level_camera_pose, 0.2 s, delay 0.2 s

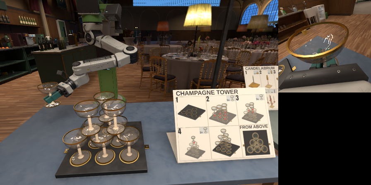R -486 313 661, -58 35 -73, -78 0 62, 15. Base. Camera 487, 0 38 92, 100 1 0
R379578415442535427422500562015 B500500500

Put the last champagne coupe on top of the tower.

R400566408457535417411500546000
